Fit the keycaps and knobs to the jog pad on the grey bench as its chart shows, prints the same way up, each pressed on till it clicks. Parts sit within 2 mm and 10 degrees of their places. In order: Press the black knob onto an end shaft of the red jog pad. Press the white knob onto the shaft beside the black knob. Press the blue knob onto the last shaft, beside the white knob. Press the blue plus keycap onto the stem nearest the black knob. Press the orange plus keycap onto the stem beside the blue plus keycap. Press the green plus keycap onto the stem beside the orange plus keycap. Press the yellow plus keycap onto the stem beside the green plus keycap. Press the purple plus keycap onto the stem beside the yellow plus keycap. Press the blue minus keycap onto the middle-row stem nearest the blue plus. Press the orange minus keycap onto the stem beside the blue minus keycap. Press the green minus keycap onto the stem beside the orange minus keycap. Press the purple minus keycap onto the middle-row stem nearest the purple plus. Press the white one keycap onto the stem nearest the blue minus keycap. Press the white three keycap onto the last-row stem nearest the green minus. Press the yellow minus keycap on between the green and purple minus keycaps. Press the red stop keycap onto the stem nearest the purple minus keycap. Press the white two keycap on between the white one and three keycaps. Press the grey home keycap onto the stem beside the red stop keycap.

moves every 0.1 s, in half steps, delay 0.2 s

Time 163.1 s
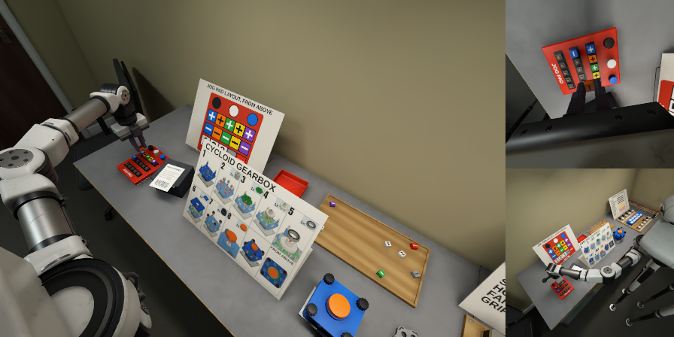C548 R390657418500600500565500576017e384591328

R482538501
R494526502
R498518500
R500508500
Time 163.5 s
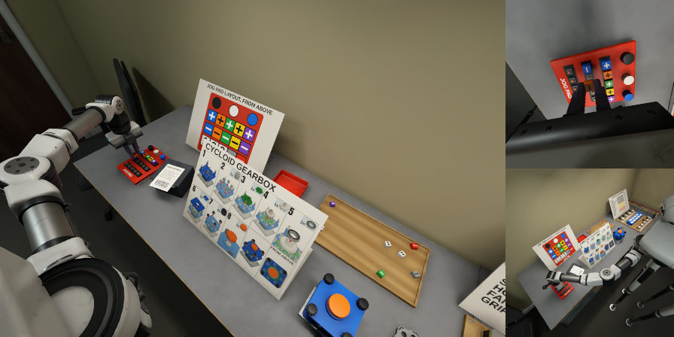C548 R384665418500600500564500576017e384596328

hold
hold
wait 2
R500510500
R502520500
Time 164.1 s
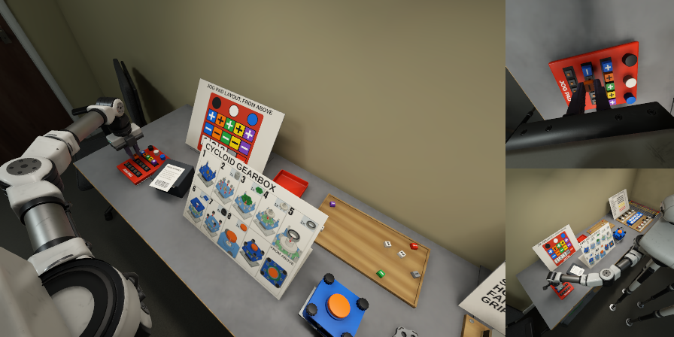C548 R384666418500600500564500576017e384596328

R502522500
R500516500
R500514500
R500516500
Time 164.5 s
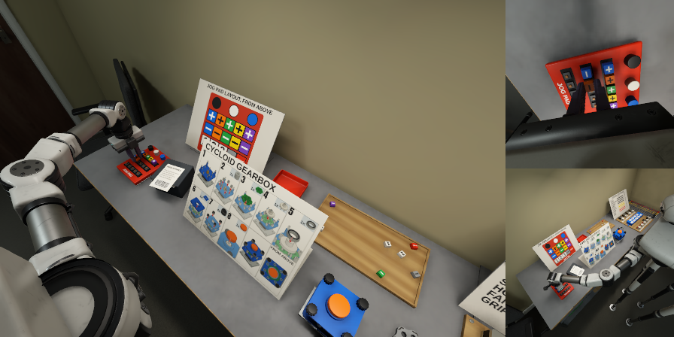C548 R384670418500600500564500576017e384598328

R500520502
R500522500
R500522500498500500500
R500520500
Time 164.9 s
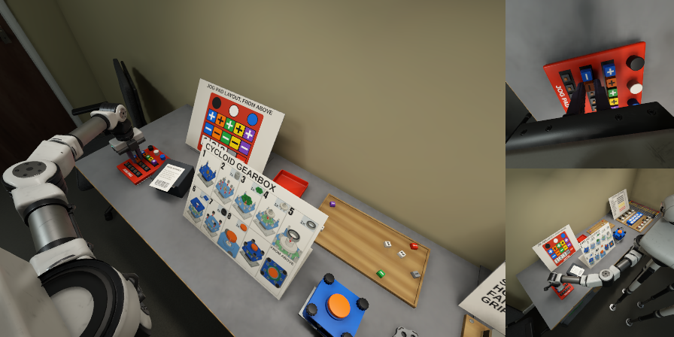C548 R384672419500600501564500576017e384599329

R500506500
R500494500
R500492500
hold
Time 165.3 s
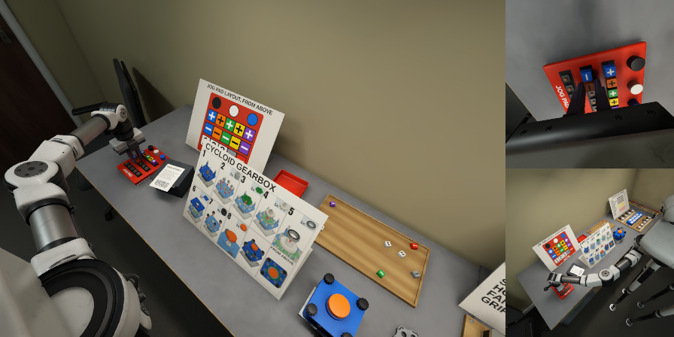C548 R384672419500600500564501576017e384599329

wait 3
R500494500
R500496500500500500510
R500498500500500500508
hold
hold
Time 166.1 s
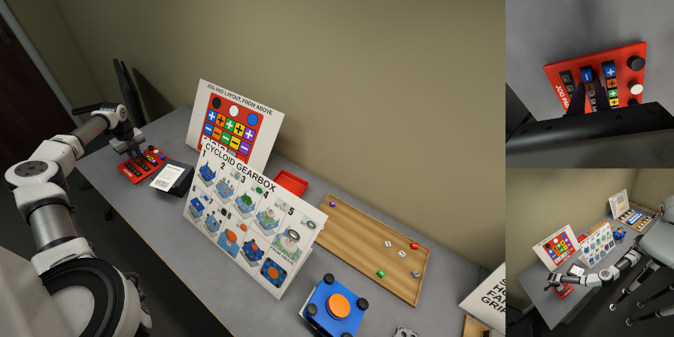C548 R384672419500600499565501576017e385599329

R502496500
R502474500
R508446499
R536422497
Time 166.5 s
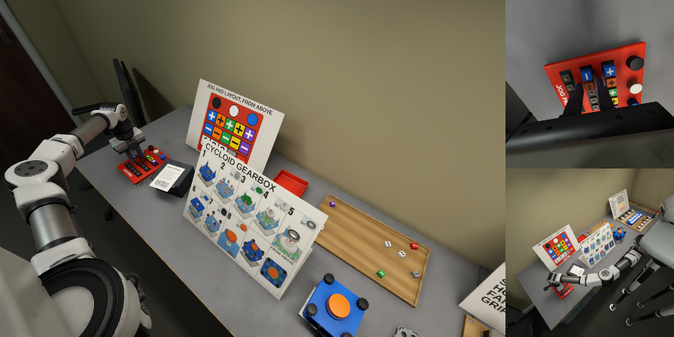C548 R385671419500600500564501576025e385598329

R570412498500502498500
R596416498500504500500
R609424497500504500500
R617432495500504500500
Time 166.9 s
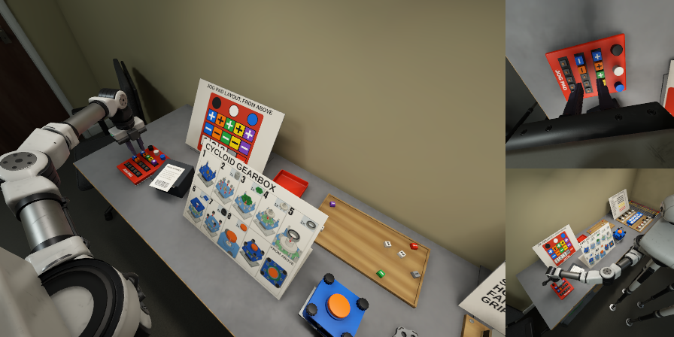C548 R395654418500600500565500576025e385587328

R619438493500504498500
R621444492498506500500
R623446490498508500500
R627452488500508500500
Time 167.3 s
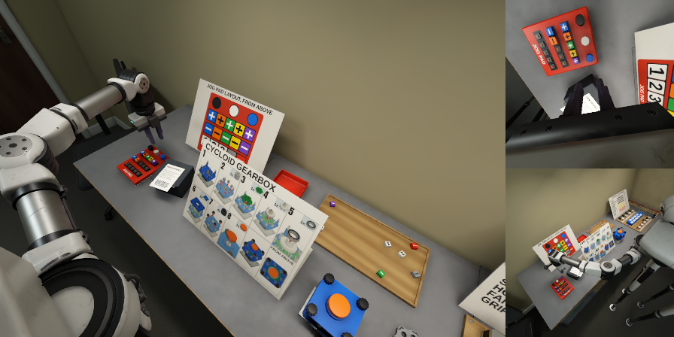C548 R419640417500600500567500574025e391579331

R626456486500506500500
R628462484500506498500
R630468480498506498500
R628474476498508500500
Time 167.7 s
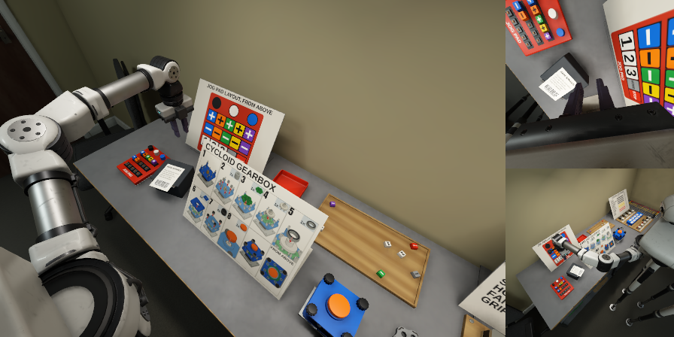C548 R446630414499600500571500570025e401573336

R631480472500508500500
R629490466500508500500e558498525
R628496460500508500500
R626504456500508500500
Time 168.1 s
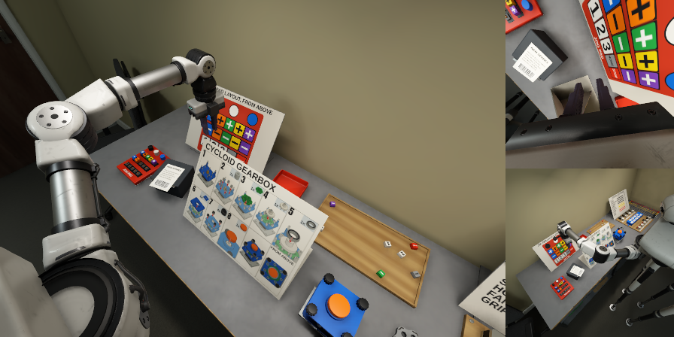C548 R473625408500600500575500566025e414570342

R624510450500508498500
R619516441500506498500
R616520435500506500500
R612524431500506500500
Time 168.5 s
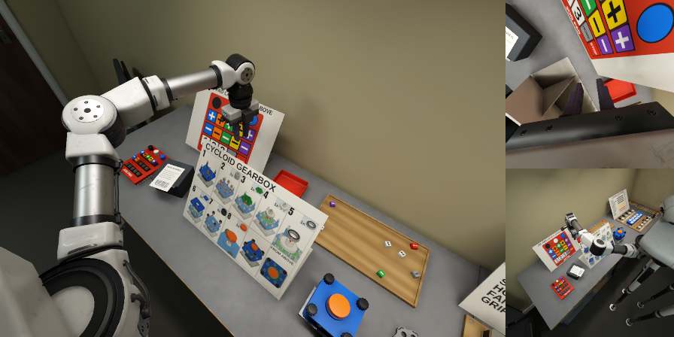C548 R500627398500600500579500562025e427570346

R610526426500508500500
R606526422
R605528420500506498500
R601528416
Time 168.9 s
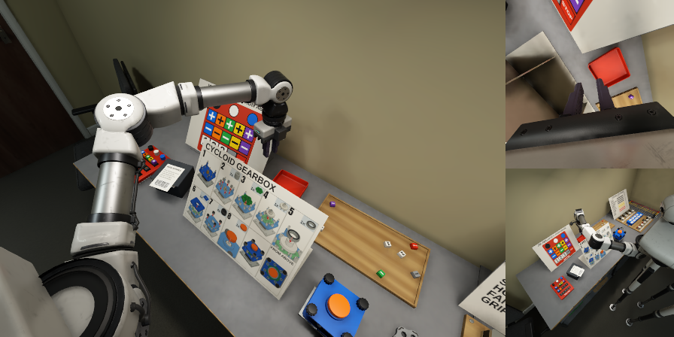C548 R523632383499600500581500558025e442571348

R599528414498504500500
R597528411498504500500
R595530409500504500500
R593530409
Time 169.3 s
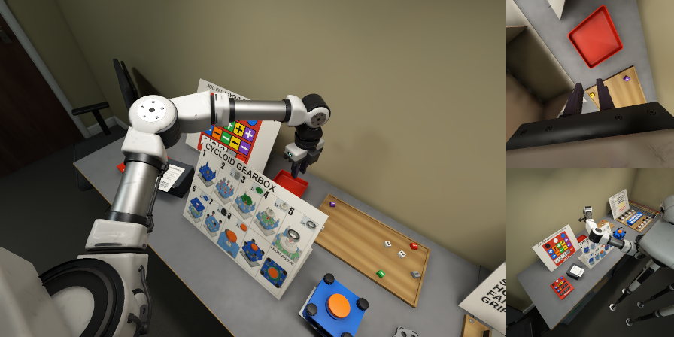C548 R545638365500600500583501556025e458573348

R594530407500502500500
R594530407
R592530405500502498500e590530475
R590530405500502498500e591528467
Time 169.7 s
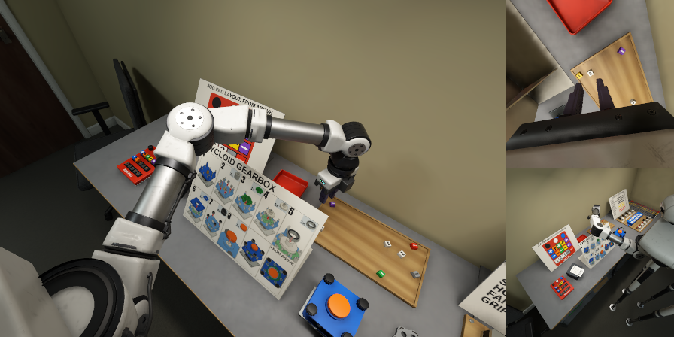C548 R564644346499600500584501554025e477576344

R590532405
R590534405
R586534406500500500500
R575534416
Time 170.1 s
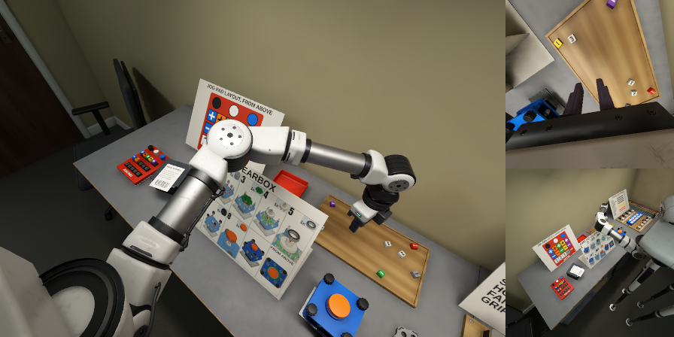C548 R584651325500600500585500553025e497582336

R562532429
R542532453
R522530476
R509524493
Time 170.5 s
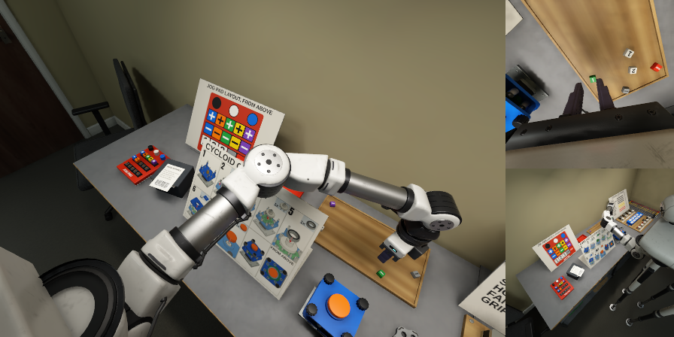C548 R599658308500600500585500553025e511587325

R502514496
R500506500
hold
hold
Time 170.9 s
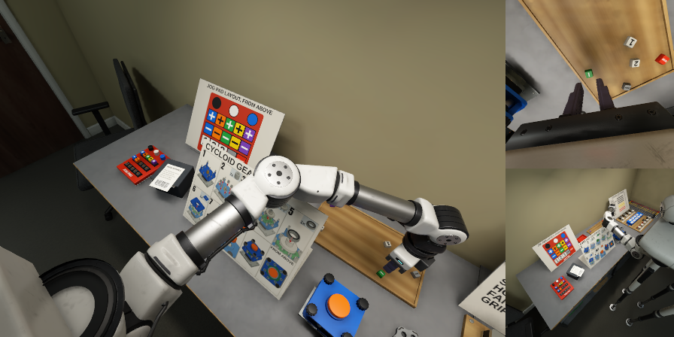C548 R600662306500600500585500553025e512589324

hold
Re500492498
R500500498e503478492
Re505462484
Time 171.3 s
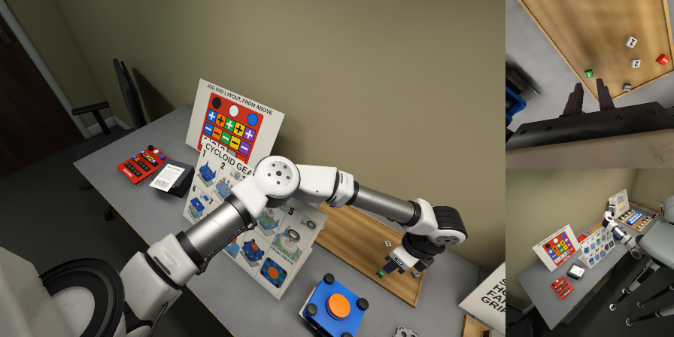C548 R600662307500600500585500553025e512589324

Re510456479
R500500500e506456478
Re508466481
hold
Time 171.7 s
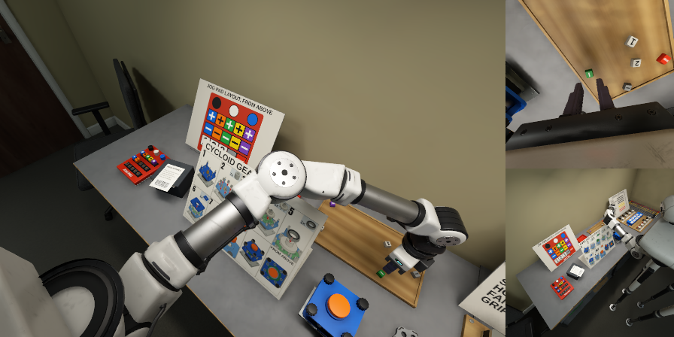C548 R600662306500600500585500553025e514581320

hold
hold
R500518500
R500538500500498500500
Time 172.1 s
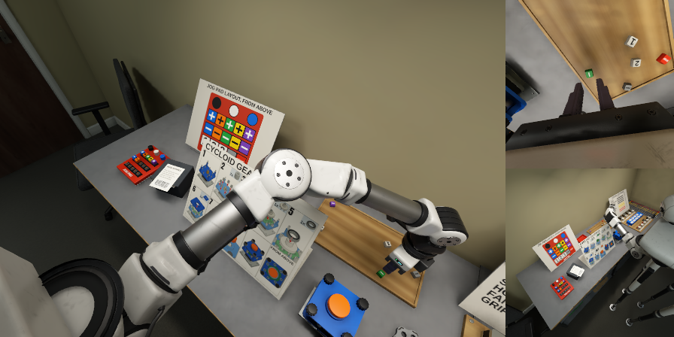C548 R600662307500600500585500553025e514578319

R500552500
R500554500
R500544500
R500528500
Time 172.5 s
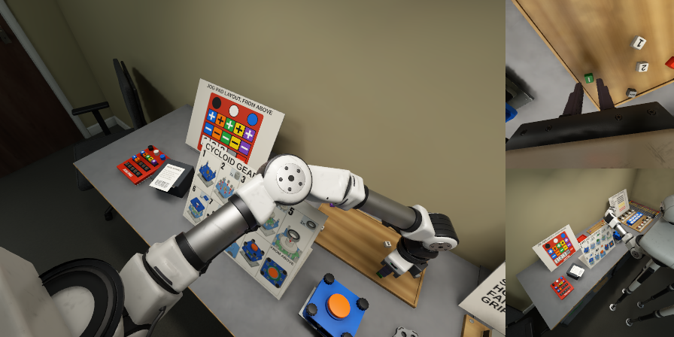C548 R600672307500600500584500554025e515584319

R500514500
R502508500
R502508500
R500508500
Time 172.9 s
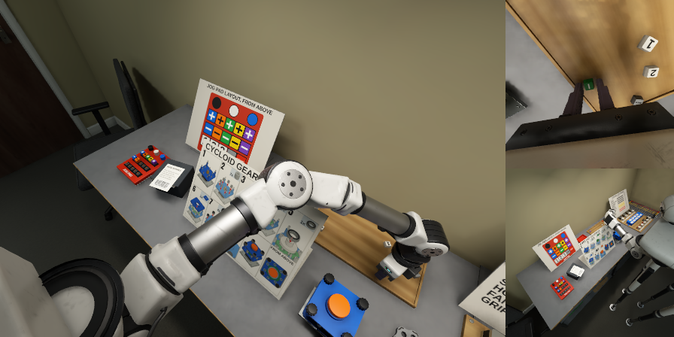C548 R600676307500600500584500554025e516586319

R500506500
hold
hold
R500500500500500500484
